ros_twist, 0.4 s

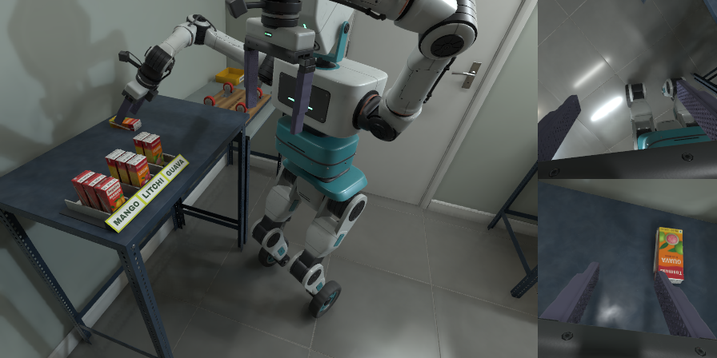R 527 -443 99, 35 -50 -79, -82 -57 1, 73. L 412 157 312, 0 0 -100, 0 -100 0, 128. Base. Camera 799 561 573, -55 -57 -61, -75 66 6

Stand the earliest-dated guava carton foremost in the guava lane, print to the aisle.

right_twist: {linear: {x: -0.053, y: -0.201, z: -0.057}, angular: {x: 0.24, y: 0.15, z: 0.06}}
right_gripper: {position: 0.073}
left_twist: {linear: {x: 0.000, y: 0.000, z: 0.000}, angular: {x: 0.00, y: 0.00, z: 0.00}}
left_gripper: {position: 0.128}
cmd_vel: {linear: {x: 0.000, y: 0.000}, angular: {z: 0.000}}
